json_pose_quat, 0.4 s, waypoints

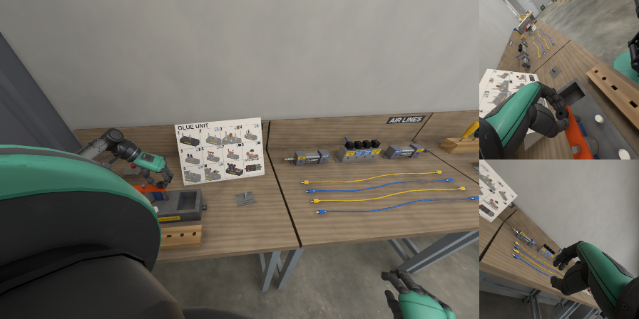R 364 -168 185, 70 11 -71, 65 31 69, 19, tips 15 30 124, 24 64 125, 6 64 125, -10 40 66, -22 39 59. L 277 561 164, 0 1 -100, -62 78 1, 24, tips 17 -25 124, 23 -63 124, 6 -65 124, -10 -41 57, -22 -41 52. Base. Head 34 40. Camera 72 49 667, 63 43 -64, 56 -83 0
{"right": {"position": [0.364, -0.168, 0.185], "rotation": [0.278, 0.527, 0.759, 0.263], "gripper": 0.019, "thumb": [0.015, 0.030, 0.124], "index": [0.024, 0.064, 0.125], "middle": [0.006, 0.064, 0.125], "ring": [-0.010, 0.040, 0.066], "little": [-0.022, 0.039, 0.059]}, "left": {"position": [0.277, 0.561, 0.164], "rotation": [0.000, -0.329, 0.944, 0.005], "gripper": 0.024, "thumb": [0.017, -0.025, 0.124], "index": [0.023, -0.063, 0.124], "middle": [0.006, -0.065, 0.124], "ring": [-0.010, -0.041, 0.057], "little": [-0.022, -0.041, 0.052]}, "base": [0.000, 0.000, 0.000], "head": [0.600, 0.691]}

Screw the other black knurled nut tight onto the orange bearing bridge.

{"right": {"position": [0.365, -0.168, 0.184], "gripper": 0.020, "little": [-0.021, 0.039, 0.059]}, "left": {"position": [0.278, 0.559, 0.163], "rotation": [-0.001, -0.650, 0.760, 0.005], "gripper": 0.029, "thumb": [0.015, -0.025, 0.124], "index": [0.023, -0.068, 0.125], "middle": [0.006, -0.069, 0.124], "ring": [-0.009, -0.041, 0.057], "little": [-0.021, -0.042, 0.052]}, "head": [0.599, 0.691]}
